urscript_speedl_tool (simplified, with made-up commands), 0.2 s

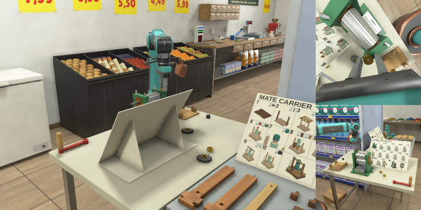R 29 366 1393, 0 100 0, -31 0 95, 36. Base. Camera 1401, 0 31 95, 100 0 0

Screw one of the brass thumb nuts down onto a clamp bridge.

speedl(in_tool([0.002, 0.002, 0.001, 0.00, 0.00, 0.00]), a=5)
rq_move(255)
set_base([0.000, 0.000, 0.00])
